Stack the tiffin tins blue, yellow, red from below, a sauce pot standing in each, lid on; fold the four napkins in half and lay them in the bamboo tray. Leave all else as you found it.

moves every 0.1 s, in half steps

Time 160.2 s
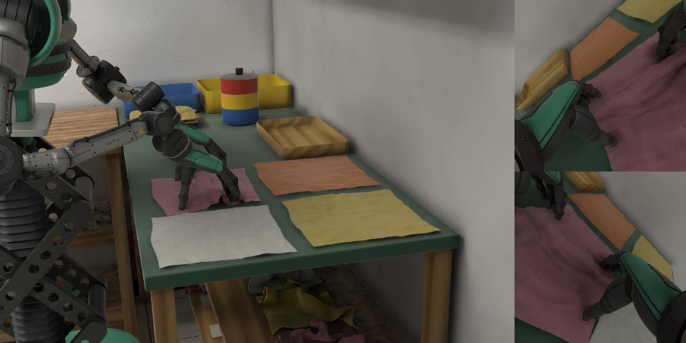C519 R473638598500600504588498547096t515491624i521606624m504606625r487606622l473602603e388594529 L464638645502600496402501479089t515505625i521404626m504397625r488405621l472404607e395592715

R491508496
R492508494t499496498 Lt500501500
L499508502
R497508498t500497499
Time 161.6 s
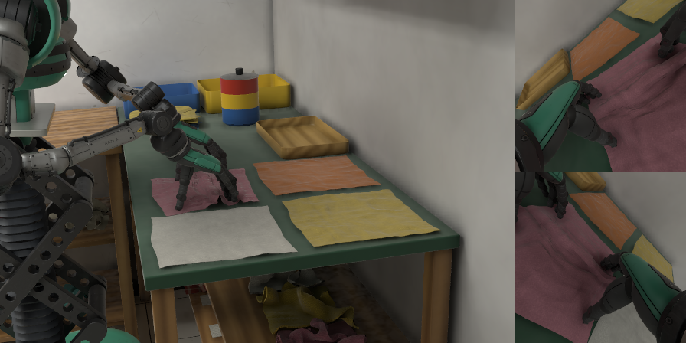C519 R472637598499600503588500547096t515488623i521606624m504606625r487606622l472603603e388594529 L464638645502600496402501479089t515505625i521404626m505397625r488406621l472405607e395592715

R503502500491500516500m500494502
R503504500494500515500 L499504502
R504506501496500512500
R509510501m499496501 L499506502
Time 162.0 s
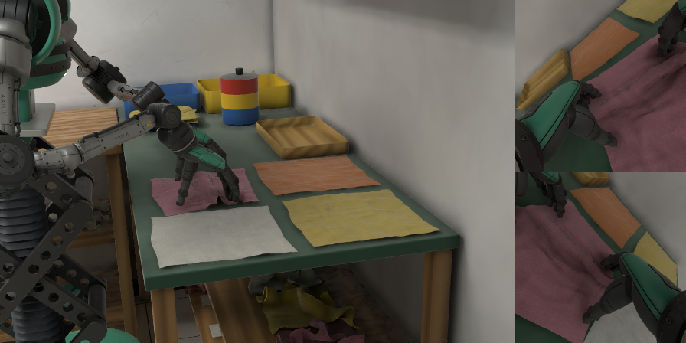C519 R473636598492600500588507548096t515488623i521606624m504604626r487606622l472603603e393595530 L464638645502600496402501479090t515505625i521404626m505397625r488406621l472405607e395592715

R513510502
R518510503m499500501
R520508502m499504501
R522508501m498508500
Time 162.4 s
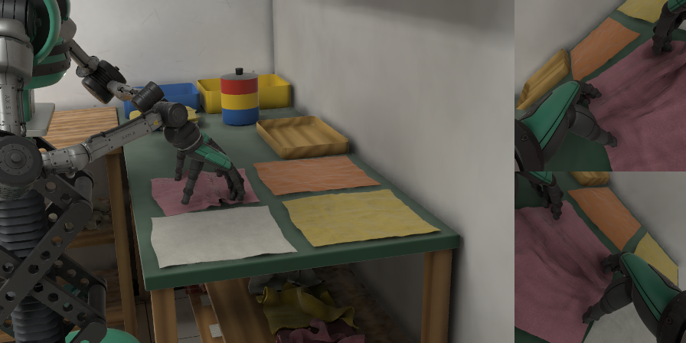C519 R476636599491600500588508548096t515488623i521606624m505595626r487606622l472603603e396596532 L464638645502600496402501479090t515505625i521404626m505397625r488406621l472405607e394592715

R522508501m498512500
R520508502m498514499
R518508503m498515499
R513508502m499514498
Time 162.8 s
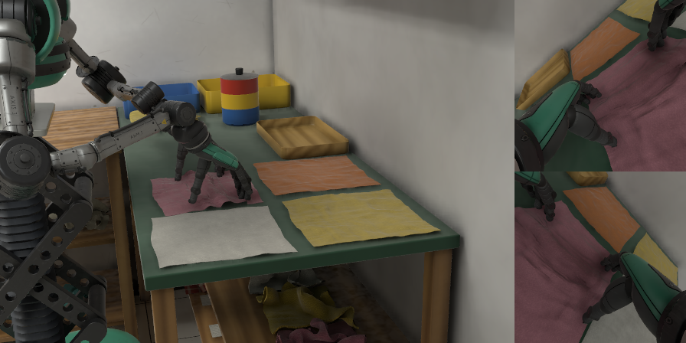C519 R480636600491600499588508548096t515488623i521606624m504602626r487607621l472603603e399596534 L464638645502600496402501479090t515505625i521404626m505397625r488406621l472405607e394592715

R506506502m499513498
hold
Rm500508499
hold
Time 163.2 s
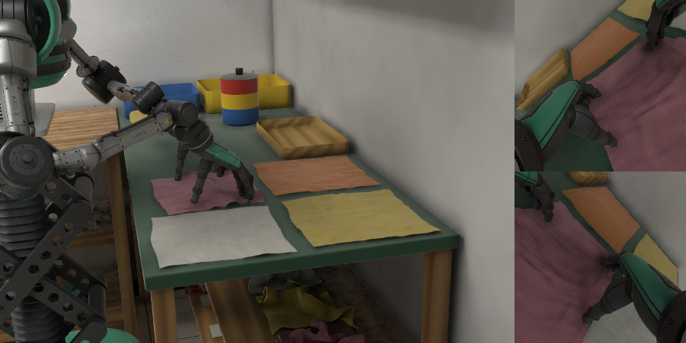C519 R481636600491600499588508547096t515488623i521606624m503610625r487607621l472603603e400597534 L464638645502600496402501479090t515505625i521404626m505397625r488406621l472405607e394592715

Rm500504499
hold
R503500500m500501499 L499502502
R503490500m500501500 L499490502
R503478500m500499500 L499480502
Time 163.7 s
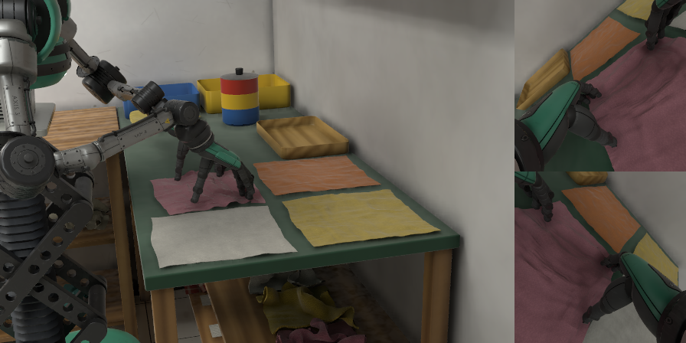C519 R481635600490600499588509547096t515488623i521606624m504611624r487607621l472603603e400596534 L464638645502600496402501479089t515506625i521404626m505398626r488406621l472405607e394592715

R500470500m500497501 L500472500t500503500i500497500r500493500l500495497
R499474502t500504501i500490502m500491501r500495500l500496502 L500474500t500498500i500502500m500503500r500505500l500504501
R499486502t500509502i500485502m500486501r500490500l500492504 Lt500491500i500509500m500509500r500512500l500510503
R500496500t500513501i500485501m500487500r500488500l500490505 L500496500t500489500m500511500r500512500l500512502
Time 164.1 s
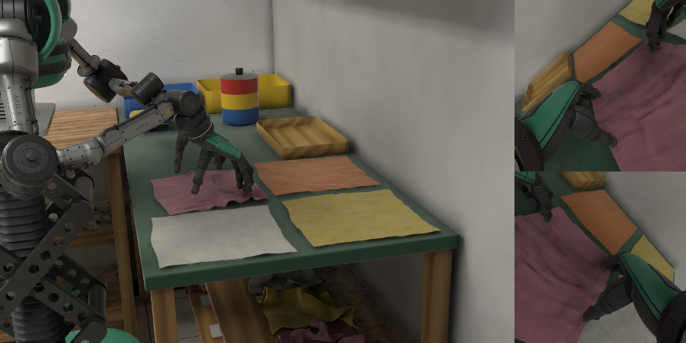C519 R481631600490599499588510547093t515492624i521597626m504603625r487602621l473598606e402596534 L464633645502600496402501479084t515503625i521407626m504402626r488409622l473411609e395591715

R500500500500500497500t500513500i500489500m500488500r500488500l500489503 Lt500490499i500509499m500511499r500511500l500510500
R498502499t500510500i500489500m500488500r500488500l500488502 L500500500500502500500t500491499i500509499m500511499r500512500
R498502499502500497500t500510500i500488500m500488500r500488500l500489501 Lt500490500i500510500m500512500r500512500l500508499
Rt500512500i500489500m500488500r500488500l500488500 L498500499t500488500i500512500m500512500r500505500l500504500
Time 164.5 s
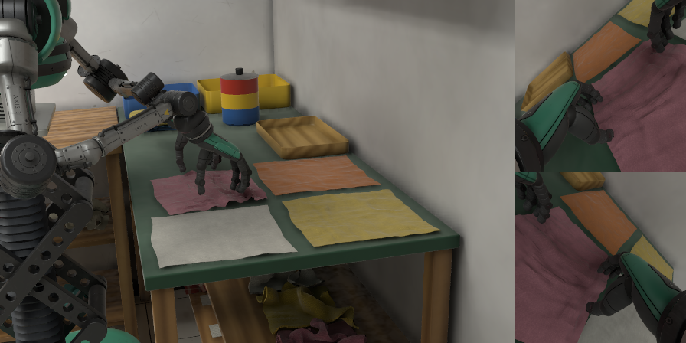C519 R481631600491600499588508547063t515507625i521581626m504587625r487586621l473583609e401596534 L464633645501600496402501480057t515490624i521419625m505416625r488424622l473422609e395591716

R498500499501498498500t500510500i500490500m500488500r500488500l500496500 L500500497502502501500t500489500i500505500m499512500r500504500l500504500
R498502499501498498500t500510500i500494500m500488500r500490500l500496500 Lt500491500i500505500m499505500r500502500
R498502499501500498500t500508500m500495500r500495500l500497500 Lt500497500i500503500m500504500
R498502499501500498500t500503500m500496500r500497500 Lt500501500i500501500m501500500
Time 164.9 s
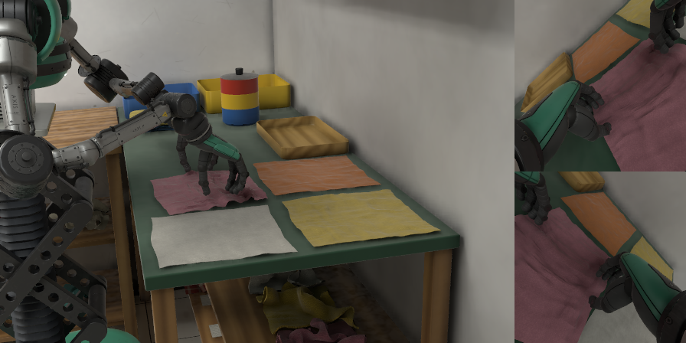C519 R481631600493600500588506548039t515519625i521572626m504573625r487573622l473576609e400596533 L464633645501600497402500481037t515479624i521427625m504426625r488428622l473426609e396591715

R498500499501500496500i500499500m500499500 Lt501492498i500505499m500504499
Rt500504499i500497499m500497499 L498500499500502500500t500499500i500501500m499500500
R498502499501500498500t500502500i500499500m500499500 Lt500492499i500504500m500502500
R498502499501498498500i500501500 Lt499502501i500499501m500500501
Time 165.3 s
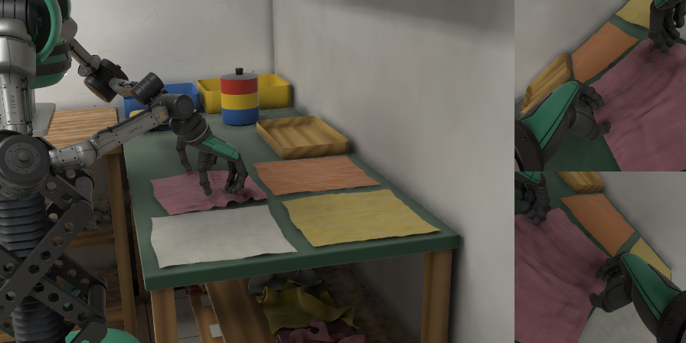C519 R481631600495600501588504548033t515522624i521570625m504571625r488572622l473574609e399596532 L464633644501600497402500482032t515476624i521430625m504428625r488428622l473426609e396591715

R497502498 Li500499500
R498500499501500498500i500501500 L500498500500502500500
R498500499502500497500 Lt500502500
hold
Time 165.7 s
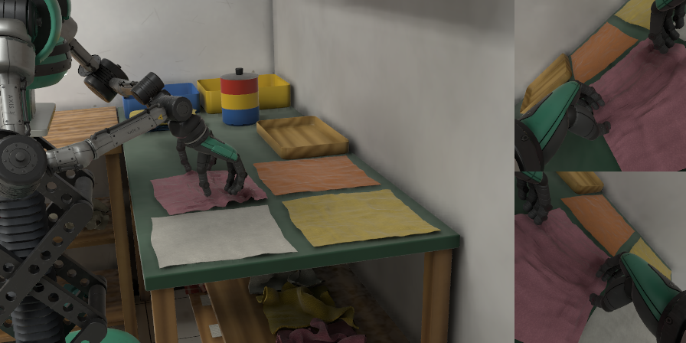C519 R480632599496600502587502549035t515522625i521572625m504572625r488572622l473574609e397595532 L464633644501600497402500482033t515477624i521429625m504429626r488428622l473426609e396591716

R498502499501500498500 L500500497
R500500500501500498500
R500500500
R500500500 L500502500500502500500
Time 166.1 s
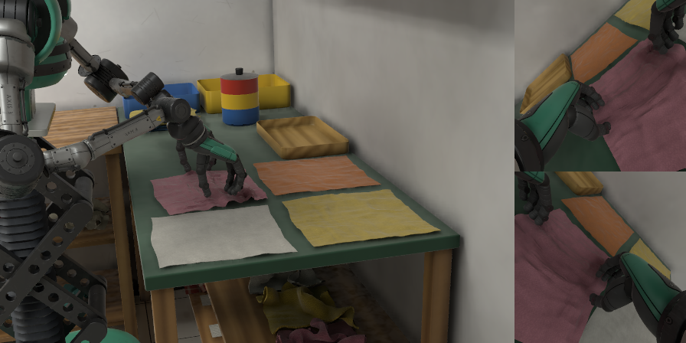C519 R480632599497600503587501549035t515522625i521572625m504572625r488572622l473574609e396595531 L464633644501600497402500483034t515478624i521429625m504429626r488428622l473426609e396591715

R498506499 L500504500
R498510499 L499508502
R499514502 L500514500
R499516502 L500518500
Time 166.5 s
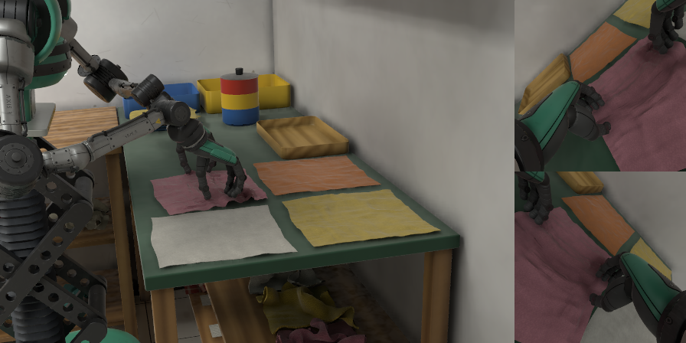C519 R480634599497600503587501549035t515522625i521572625m504572625r488572622l473574609e396595531 L464635644501600497401500483034t515478624i521429625m504429626r488428622l473426609e395591715

R500516500 L500516500
R500514500 L500514500
R500512500 L500512500
R498508499 L500508500
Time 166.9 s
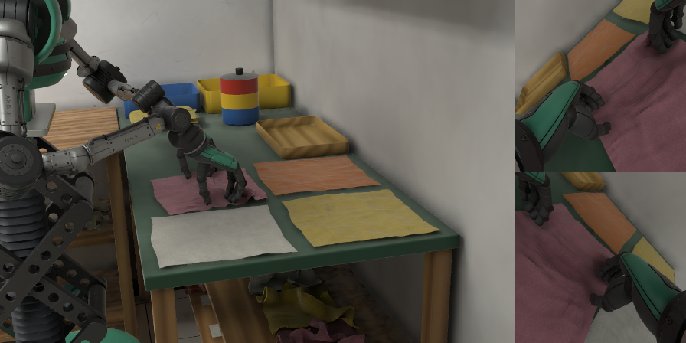C519 R480637599497600503587501549035t515522625i521572625m504572625r488572622l473574609e395596532 L464638644501600497401500483034t515478624i521429625m504429625r488428622l473426609e395592715

R498504499
hold
Lm500499500
hold
Rm501500500
R500504500 L500504500
R500506500 L500506500
R499506502
R499508502
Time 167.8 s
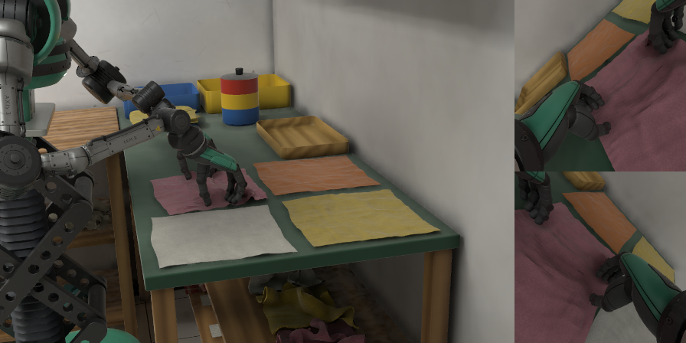C519 R480637599498600503587500549035t515522625i521572625m504571625r488572622l473574609e395596532 L464638644501600497401501483034t515478624i521429625m504429625r488428622l473426609e394592715

Rm500500501
L500508500m501499501
hold
Rt500501499 Lt501500501
L500506500
Rm500501501
hold
Lm500498501
Rt500500501m500501502 Lm499498501
hold
Rm500502502 Lt501501500
R498510499502500501500
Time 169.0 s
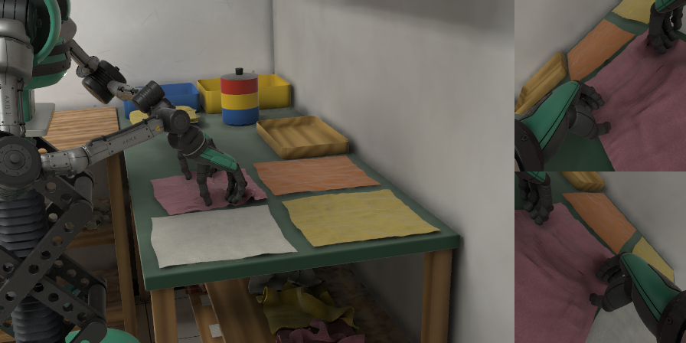C519 R480637599499600503587500549034t515522625i521572625m504571625r488572622l473574609e395596532 L464638644501600497401500484034t514477625i521429625m504429625r488428622l473426609e395592715

Rt500505500i500496500m500496501r500496500l500496500 Lt501494499i500504500m500504500r500504500l500504500
Rt500506500i500495500m500495500r500495500l500495500 L499508502t501494500m500505500r500505500l500505500
R497510500499500502500t500506500i500495500r500495500 Li500504500r500505500l500505500
Rt500507500i500495500m500500499r500495500l500495500 Lt500495500i500505500m500505500r500505500l500505500
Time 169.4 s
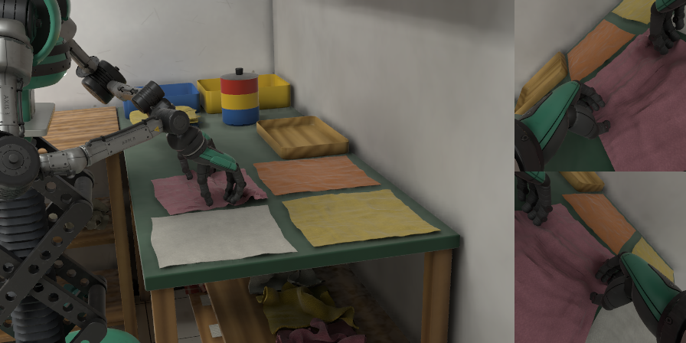C519 R480637599499600503587499549027t515525625i521567625m504568625r488568622l472569609e394596532 L464638644501600497401501484027t515474625i521432625m504432625r488433622l472430609e394592715

R498508499i500495500m500502500r500495500l500495500 Lt500494500m500505500r500505500l500505500
Rt501507499i500495500r500495500l500495500 L502510501i500505500m500505500r500505500l500505500
Rt501501499i500494500r500495500l500495500 Lt500499500i500505500m500505500r500505500l500505500
Ri500494500r500495500l500495500 L503508502i500505500m500505500r500505500l500505500
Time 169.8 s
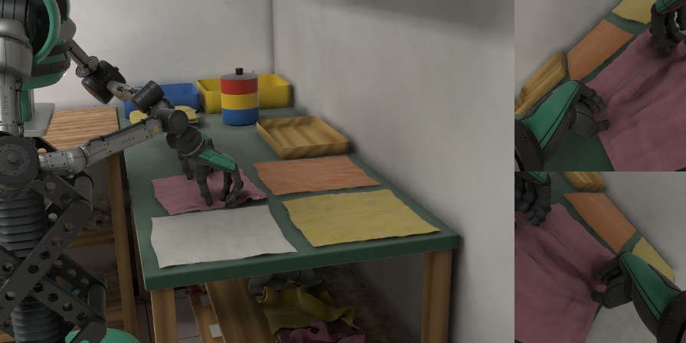C519 R479637599499600503587500549022t514528625i521562626m504569625r487562622l472564609e394596532 L463638644501600497401500484020t514473625i521438625m504438625r488439622l472436609e394592715

Ri500494499r500495500l500495500 Lt501499499i500505500m500505500r500505500l500505500
Ri500493499r500495500l500494500 Li500505500m500505500r500505500l500505500
Ri500493499r500494500l500494500 Li500505500m500505500r500505500l500505500
R500508500r500494500l500494500 Li500506500m500505500r500505500l500505500
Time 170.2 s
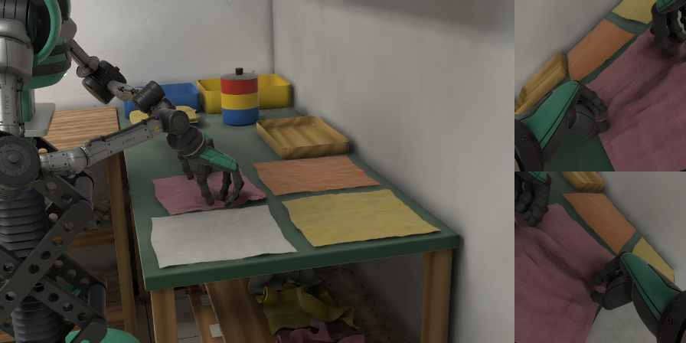C519 R480637599499600503587499549018t515528624i521555625m504568625r487557622l472556609e394596532 L464638644501600497401500484015t515473624i521444626m504443625r488445622l472443609e395592715

R500508500i500495500r500494499l501494500 Li500506500m500505500r500505500l500505500
Ri500496500r500494499l501494500 Li500506499m500505500r500505500l501505500
Ri500495499r500494500 L497510500i500506498m500505500r500505500l501505500
Rt500505499i500497499m500500501r500503500l500501500 Lt501487497i499507497m500502499
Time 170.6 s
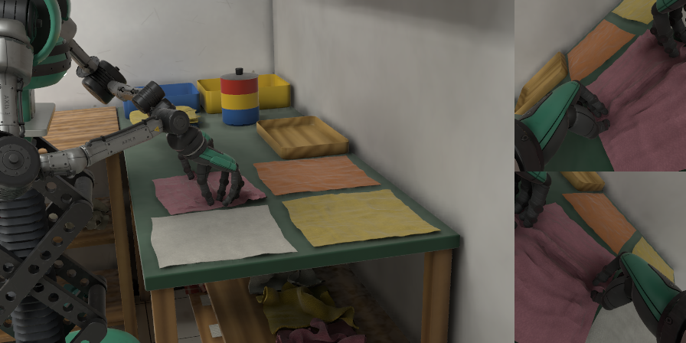C519 R480637599499600503587499549016t515528624i521551626m504568625r487549622l473549610e394596532 L464638644501600497401501484008t515473624i521451625m504448625r488451622l472449609e394592715

Rt502520494i499491496m500496499l500507500 Lt503473491i499512495m501505497
R500510500t503533487i498485492m500492497r500506500 L499508502t505462483i498517491m501508495
Rt504534484i498482491m500490497r500502500l500504500 Lt504464483i498518491
Ri498481491 Lm500508496
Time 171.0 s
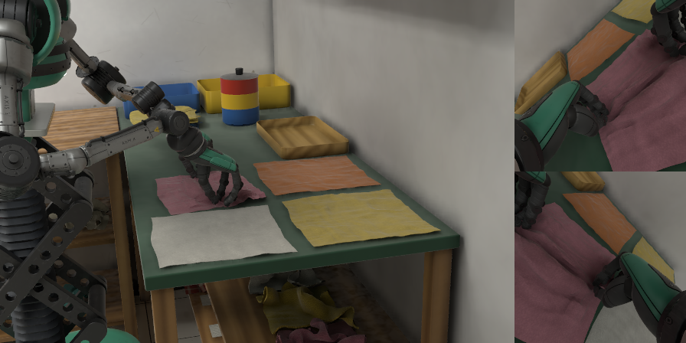C519 R480638599499600503587499549000t514540621i521549624m504561622r487554622l473556610e394596532 L464639644501600497401501484000t513461621i522453625m505450623r488453622l473451609e394592715

Rt506529485i498480490m500495499r500498500l500498500 L502508501i497520489
Rt507521489i498479489m500496499r500497500l500497500 Lt507470485i497521489m501510496
Ri498479489r500497500l500497500
Rm501495499r500497500l500497500 L499510504m501511496
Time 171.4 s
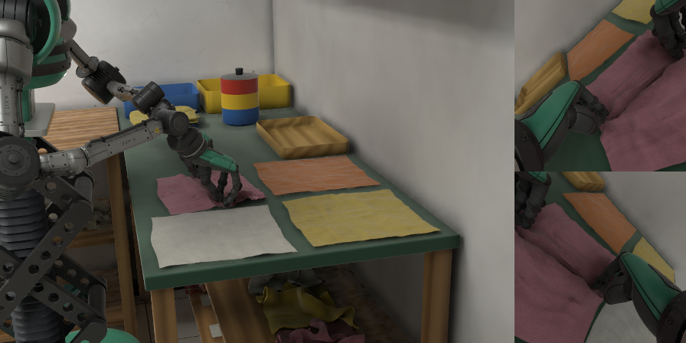C519 R480638599499600503587499549000t511552617i521544623m504559622r487551621l472553610e394596532 L464638644501600497401501484000t513459622i521454624m506449624r488453622l473451609e394592715

R498508499t504486507i500504502m500504503r500499500 L500510503t507470484m499512495
R502500501500500500500t504490507i500502501m500500503r500496500l500496500 L502500501
Rt504492506m500499502 Lt507470484m502512495
Rt505496503
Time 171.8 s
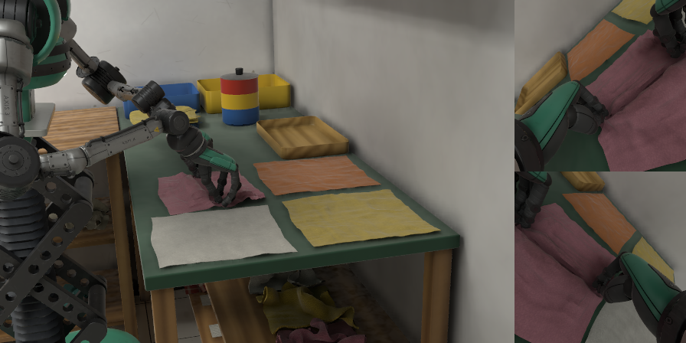C519 R480638599499600503587499549000t510546622i521547624m504557624r487548622l472549610e394596532 L464638644501600497401500483000t512457621i521454624m502451625r488453622l473451609e395592715

Rt505498503m500497501
Rt505499502m500497501 Lt507471484
Rt505500502m500496501
Rt505501501m500495500
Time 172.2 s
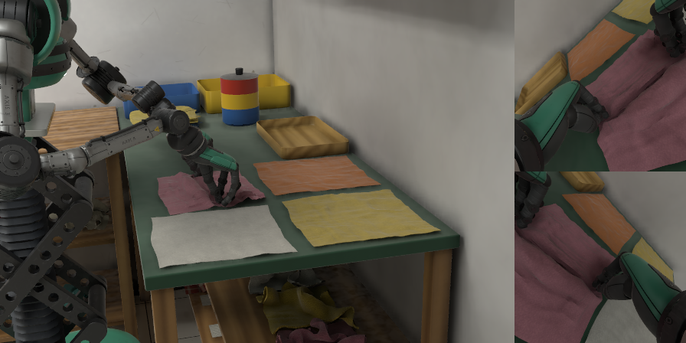C519 R480637600500600503587499549000t510547623i521547625m504556626r487547621l472549610e394596532 L464638644501600497401500483000t512454620i521459622m505451626r488453622l473451609e395592715

R498506499i500499500m500494500 Lm501512493
hold
R498504499m500493499 L501500498
R500500497t506515495i499493497m501494497 L500494500m503512494
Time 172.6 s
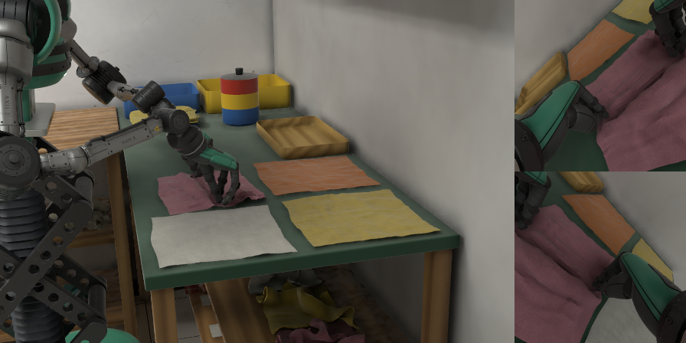C519 R480637600500600503587499549000t511546624i521547625m503555627r487547621l472549610e394596532 L464638644501600497401500483000t512452620i521459622m502452625r488453622l473451609e395592715

R500492497t508529487i498485493m501490494 L500486500t508475486
R498482499t510540478i497480489m501487492 L500478500
R500476500i497480489 L500476500
R500474500t509535480 L500476500m502513493
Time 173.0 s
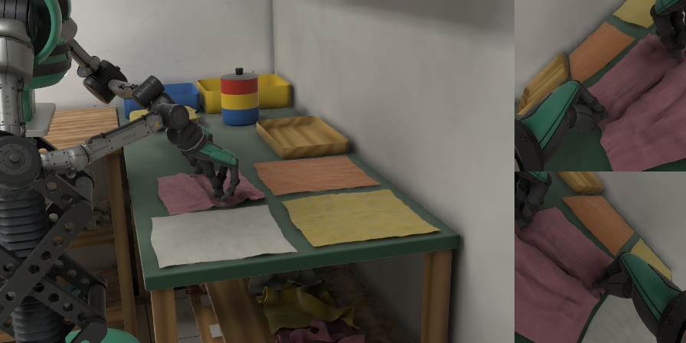C519 R480634599499600503587499549000t511554622i521545624m501555626r487547621l472548610e395595531 L464635644501600497401500483000t512453620i521458622m503451626r488453622l473451609e395592715

R500478500 L500478500
R500480500t504490502i500505501m503497499r500504500l500504500 L500480500t506482491i499507496m501507495r500496500l500497500
R500486500t503489504 L500486500t506480489i499508495m501508494l500496500
R500490500i501505501 L500490500t507479489m501509494
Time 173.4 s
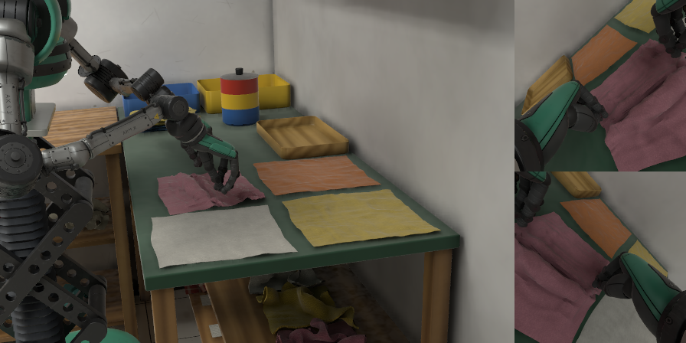C519 R480630599499600503587499549000t511551623i521547624m503555627r487549621l472551610e396595531 L464631644501600497401500483000t510452620i519457623m503448626r488450622l473449609e396591715

R500494500t503502499i501499499m501495498 L500494500t507480489
Rt502492502i502504502m500497499 Lt506488494i501505498m500508496
Rt501491502i501504502 Lt504496498i502500500m500506497
Rt501495501i501503501 Lt503504501i503496502m500503499
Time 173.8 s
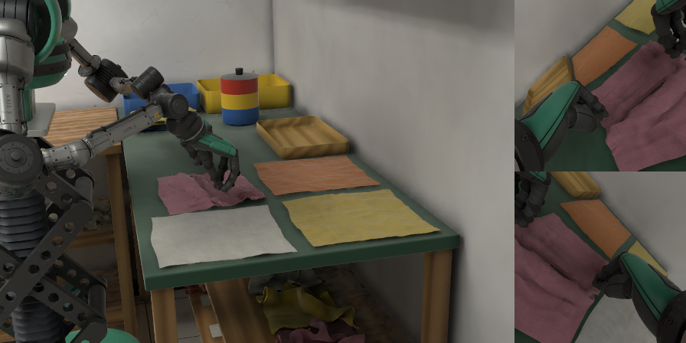C519 R480629599499600503587499549000t512550623i522547624m503555627r487551621l472552610e396595531 L464630644501600497401500483000t512452620i521457623m503448626r488449622l473447609e396591715

Rt501495501 Lt501508502i502494502m500502499
Lt501508502
Rt500496501m500497499 Li502495502
Rt500495501i502504502m500498499
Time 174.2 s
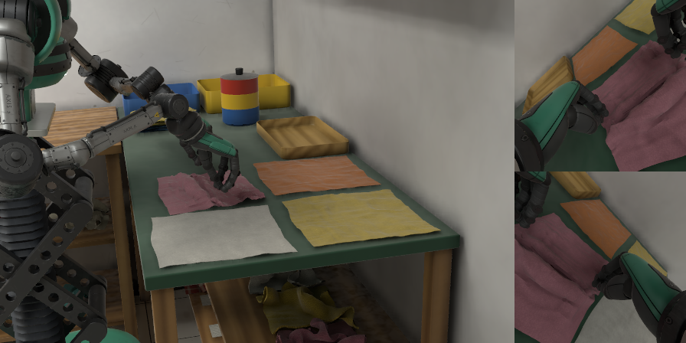C519 R480629599499600503587499549000t512550622i522546623m503555627r487551621l472552610e396595531 L464630644501600497401500483000t512455620i522455623m503448626r488449622l473447609e396591715

Rt498486504i503514505m500495495r501498498l501500499
Rt496467505i503532506m502487479r502489487l504494495 Lt500504501i500498501
Rt498452503i499546501m502488462r503483466l509484479 Lt500501500i499500500
Rt502455498i494543496m501494459r503489456l508484461 Lt501500501
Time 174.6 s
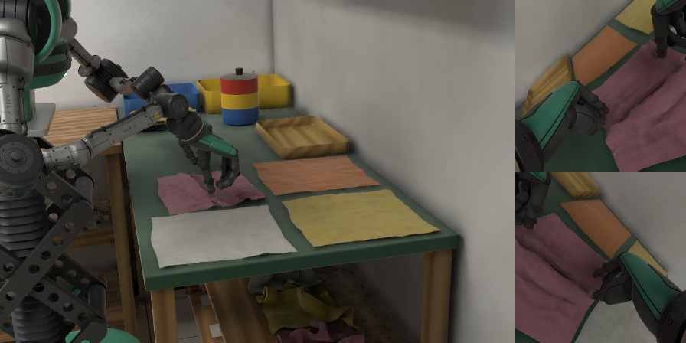C519 R480629599499600503587499549023t509521627i525575630m505542605r490538606l477544602e396595531 L464630644501600497401500483000t512460622i524450626m503449625r488449622l473447609e396591715

Rt504467496i493529495m500503471r500502462l502495460 Li499501500
Rt503482496i495517495m501503486r499507480l499503474 Lm500501500
Rt502492498i496507497r499504492l499504489 Lt501499500i499501499
Rm501500498r500501497
